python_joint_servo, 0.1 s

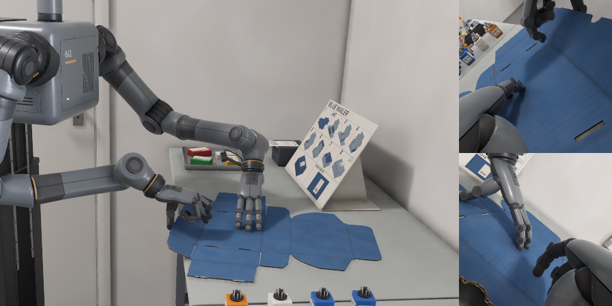R joints -14 18 -42 115 -29 -47 43, 457 -65 25, 29 6 -95, 94 18 30, 39, tips 18 8 114, 27 83 115, 6 44 75, -13 40 67. L joints 29 25 -31 81 64 -72 -54, 570 97 -6, 0 4 -100, -14 99 3, 96, tips 20 38 106, 33 -138 99, 6 -150 100, -22 -142 99. Torso joints 746. Base. Camera 763 -1370 600, -16 95 -27, 98 18 5
right.servo_j([-0.246, 0.317, -0.728, 1.999, -0.505, -0.816, 0.754])
right.gripper.move(0.039)
right.move_thumb(0.018, 0.008, 0.114)
right.move_index(0.027, 0.083, 0.115)
right.move_middle(0.006, 0.044, 0.075)
right.move_ring(-0.013, 0.040, 0.067)
left.servo_j([0.512, 0.430, -0.535, 1.406, 1.109, -1.254, -0.948])
left.gripper.move(0.096)
left.move_thumb(0.020, 0.038, 0.106)
left.move_index(0.033, -0.138, 0.099)
left.move_middle(0.006, -0.150, 0.100)
left.move_ring(-0.022, -0.142, 0.099)
torso.move(0.746)
base.move(0.000, 0.000, 0.000)

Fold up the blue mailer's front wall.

right.servo_j([-0.127, 0.280, -0.715, 2.009, -0.410, -0.968, 0.693])
right.gripper.move(0.037)
right.move_thumb(0.017, 0.010, 0.114)
left.servo_j([0.532, 0.412, -0.562, 1.338, 1.107, -1.255, -0.974])
left.move_thumb(0.017, 0.035, 0.108)
left.move_index(0.033, -0.136, 0.102)
left.move_middle(0.006, -0.143, 0.107)
left.move_ring(-0.022, -0.139, 0.102)
torso.move(0.745)
